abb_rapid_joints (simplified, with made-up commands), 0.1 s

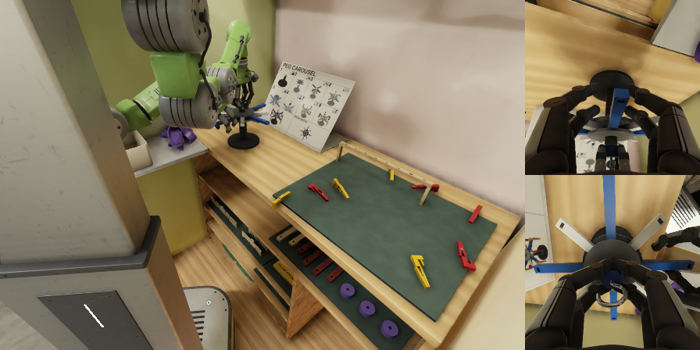R joints 14 8 66 38 121 147 -26, 560 -316 168, 0 0 -100, -68 73 0, 0, tips 20 -6 144, 18 8 144, -18 8 144, -18 -9 144. L joints -49 16 31 65 145 104 63, 486 -247 118, 32 -30 -90, 68 73 0, 38, tips 18 27 147, 18 -27 147, -18 -27 147, -18 27 147. Torso joints 750. Base. Camera -444 -316 558, 80 -7 -60, -8 -100 0
T_ROB_R: MoveAbsJ [13.7,8.1,66.1,38.1,120.7,146.8,-26.1], v10, fine, tool0;
T_ROB_R: g_MoveTo 0.0;
T_ROB_R: Set_thumb [19.7,-6.2,144.3];
T_ROB_R: Set_index [18.4,7.5,143.9];
T_ROB_R: Set_middle [-18.4,7.6,144.4];
T_ROB_R: Set_ring [-18.4,-8.6,144.0];
T_ROB_L: MoveAbsJ [-48.8,15.9,31.3,64.6,144.8,103.7,62.7], v10, fine, tool0;
T_ROB_L: g_MoveTo 37.8;
T_ROB_L: Set_thumb [18.4,27.0,146.8];
T_ROB_L: Set_index [18.4,-26.8,146.7];
T_ROB_L: Set_middle [-18.4,-26.8,146.7];
T_ROB_L: Set_ring [-18.4,26.8,146.7];
Set_torso [749.9];
Set_base [0.0,0.0,0.0];

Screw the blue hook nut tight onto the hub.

T_ROB_R: MoveAbsJ [13.6,9.1,61.9,43.1,117.4,150.3,-2.0], v200, fine, tool0;
T_ROB_R: Set_thumb [18.8,5.0,138.6];
T_ROB_R: Set_index [18.4,-10.4,134.6];
T_ROB_R: Set_middle [-18.4,-10.8,134.6];
T_ROB_R: Set_ring [-18.4,10.3,135.0];
T_ROB_L: MoveAbsJ [-48.8,15.9,31.2,64.6,144.9,103.5,62.8], v10, fine, tool0;
T_ROB_L: Set_thumb [18.4,27.1,146.8];
T_ROB_L: Set_index [18.4,-26.8,146.9];
T_ROB_L: Set_middle [-18.4,-26.8,146.9];
T_ROB_L: Set_ring [-18.4,26.8,146.9];
Set_torso [750.7];
